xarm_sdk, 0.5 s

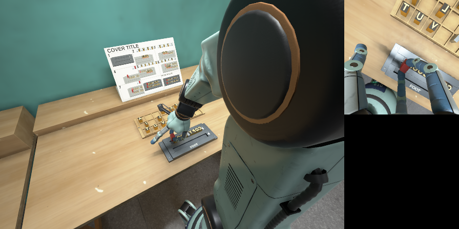R 271 -155 79, 27 9 -96, -36 -91 -19, 67, tips 0 -87 145, 17 10 147, -16 8 147. Base. Camera 27 146 577, 45 -57 -69, -78 -62 0
arm.set_servo_cartesian([270.6, -154.8, 79.2, -169.0, -12.7, -24.1])
arm.set_gripper_position(402)
arm.move_thumb(0.0, -87.5, 144.7)
arm.move_index(16.8, 10.2, 147.4)
arm.move_middle(-15.6, 8.4, 146.9)
base.move(0.0, 0.0, 0.0)

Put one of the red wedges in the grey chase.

arm.set_servo_cartesian([269.5, -153.6, 65.5, -169.7, -13.8, -20.1])
arm.set_gripper_position(312)
arm.move_thumb(0.0, -87.7, 144.6)
arm.move_index(7.4, 9.2, 143.8)
arm.move_middle(-6.7, 8.0, 143.7)
